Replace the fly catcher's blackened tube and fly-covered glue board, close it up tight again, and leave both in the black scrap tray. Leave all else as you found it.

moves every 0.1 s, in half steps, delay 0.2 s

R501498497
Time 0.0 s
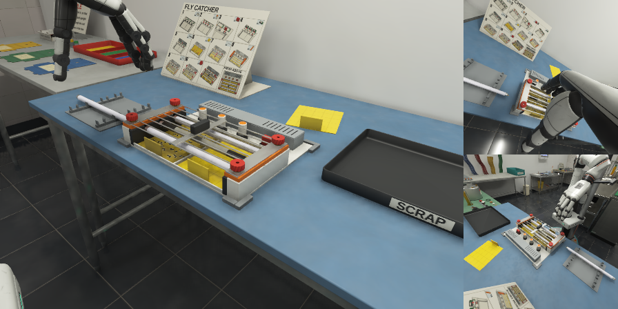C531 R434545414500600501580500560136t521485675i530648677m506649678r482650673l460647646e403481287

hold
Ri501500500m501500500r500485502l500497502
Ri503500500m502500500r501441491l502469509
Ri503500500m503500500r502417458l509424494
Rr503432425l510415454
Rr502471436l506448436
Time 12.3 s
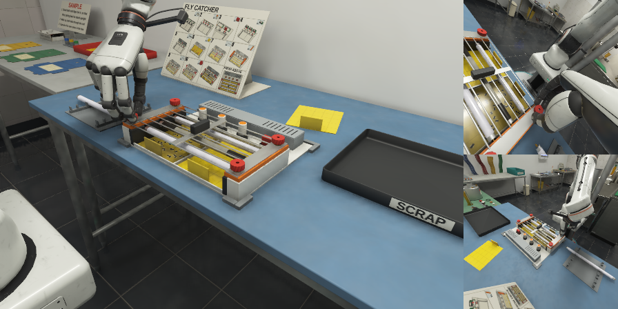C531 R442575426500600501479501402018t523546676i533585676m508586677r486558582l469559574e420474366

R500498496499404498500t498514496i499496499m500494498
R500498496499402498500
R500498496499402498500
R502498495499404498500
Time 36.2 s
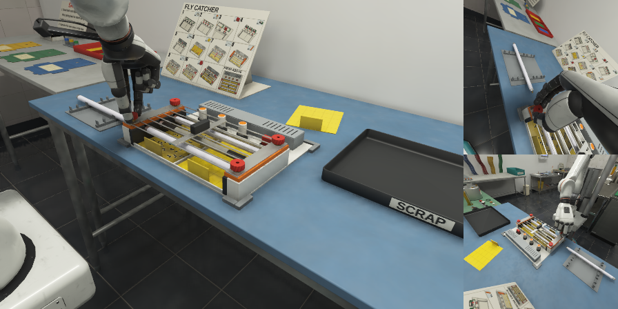C531 R441574425501600500493500600017t522548676i534585678m509588678r486561580l469559572e402463313

R504500498501438502500
R504500498499430503500
R503500501497422504500t499513497m499492497
R503500501497418504500
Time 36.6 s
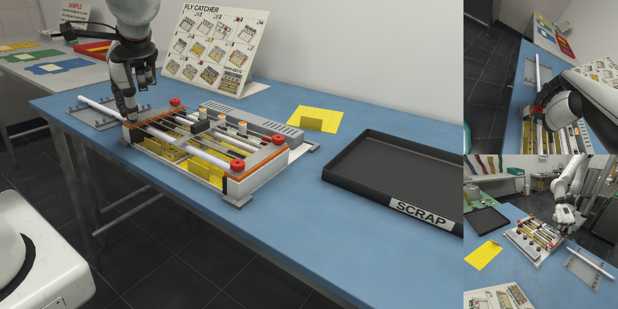C531 R441574425501600501451500587017t521548676i534584678m509588678r486561580l469559572e407462322

R503498501496416502500
R503500501496430502500
R503500501497454504500
R502498499499476503500
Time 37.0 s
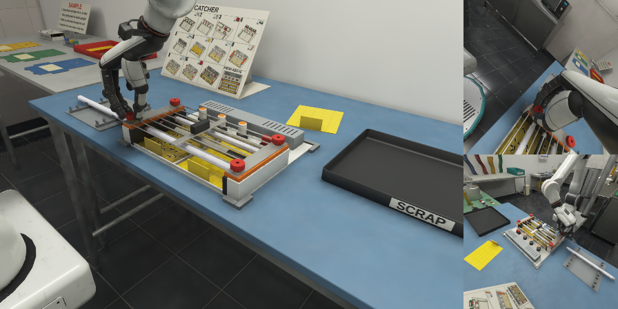C531 R441574425501600501410501543017t521547677i534584677m509588678r486561580l469559572e419464338

R500500500498492501500
R500500500
hold
Rt500512496i499496499m500493497
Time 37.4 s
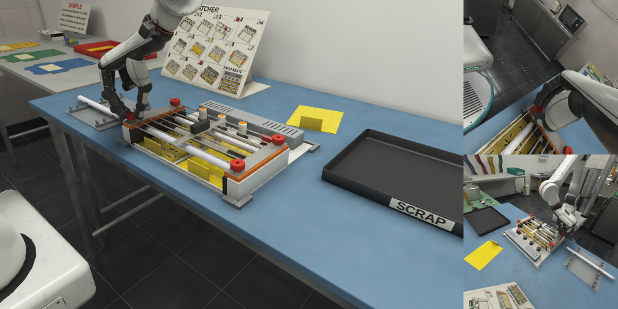C531 R441574425500600501404500528017t521547677i534584677m509588678r486561580l469559572e422465344

Rt500505499i500498500m500497499
Rt500499500i500501500m500501500
Rt500499500
Rt500498500i500502500m500502500
R500498500500514500500t500498500i500502500m500502500
R499496498500534500500t500495500i500505500m500505500r500500501l500500501
R500494496500560500500t500494500i500508500m500505500r500498506l500499502
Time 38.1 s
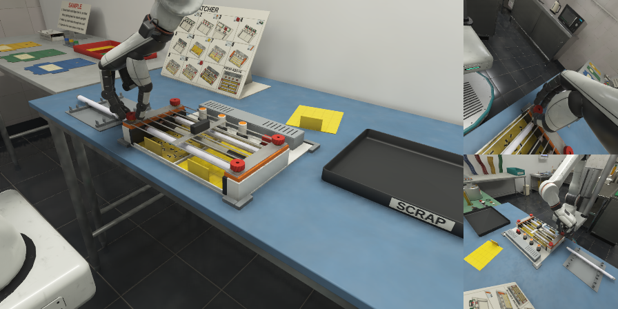C531 R441574426500600500404500528021t521545677i534586678m509589678r486561580l469559572e423465345

R500494496502582499500r500498505l501497507
R498492496502590499500r500496506l501498505
R498492496503588496500r500499507l501497505
R499494498503580496500r500499506l501498504
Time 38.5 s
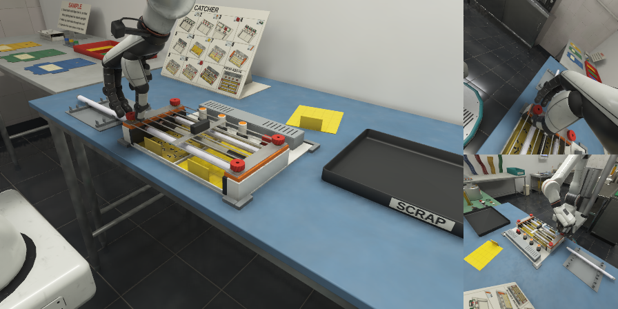C531 R441574426499600499424500565034t521539677i534593678m509595678r486559585l469557575e416463335

R498496496503572496500r500501505l501499504
R499498498503562496500r500500503
R501498497503552496500l500501502
R501498497501544497500l500501502
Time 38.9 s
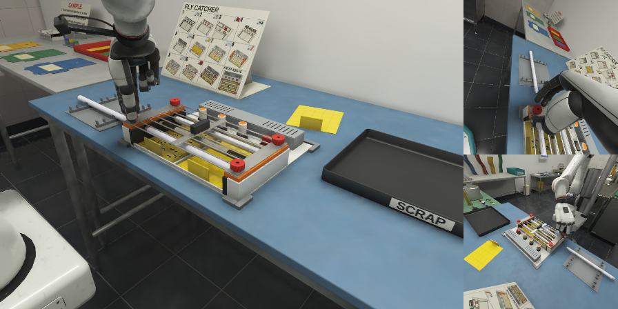C531 R441573425499600498475501597035t521538677i534594678m509595678r486557592l470554582e405462319

R499498498501538497500
R500498500503534496500
R500498500503530496500
R499498498501528497500
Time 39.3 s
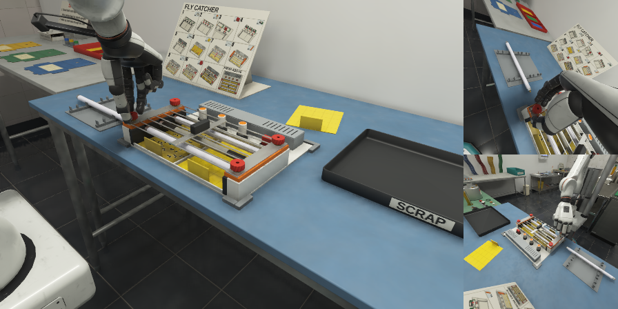C531 R441573425499600499510501599035t521538677i534594678m509595678r486557594l470556584e401463310

R500498500500526500500
R500498500500526500500
R500500500499526498500
R500498500499528498500
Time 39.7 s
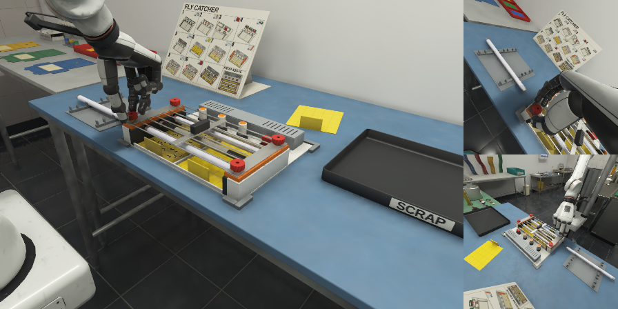C531 R441573425499600500532500595035t521538677i534594678m509595678r486557594l470556585e401464306

R502498499499530498500
R502500499499534498500
R500500500499538498500
R500500500499548498500
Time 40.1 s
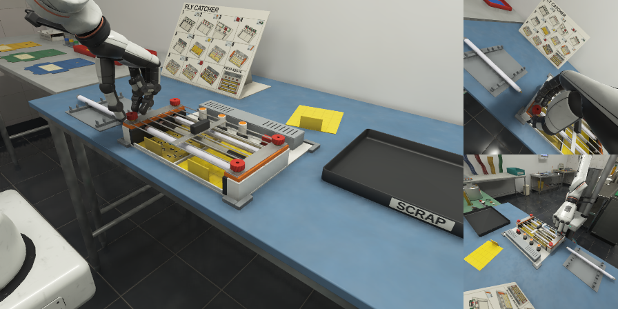C531 R441573425499600500551500586035t521538677i534594678m509595678r486557594l470556585e403464305

R500498500499558498500
R500498500499572498500
R503500501499586498500
R501500502499596498500
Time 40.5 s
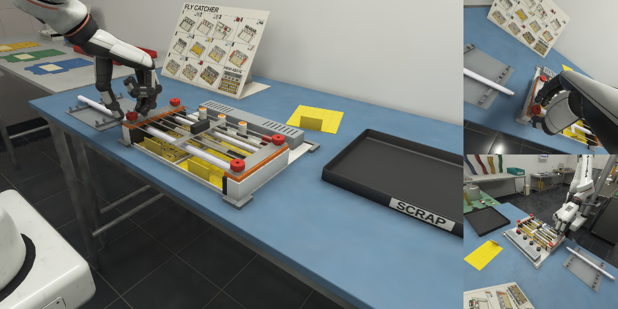C531 R441573425499600500578500562035t521538677i534594678m509595678r486557594l470556585e406463309

R500502500497600499500
R500502500496602500500
R500502500496600500500
R499502498496600502500
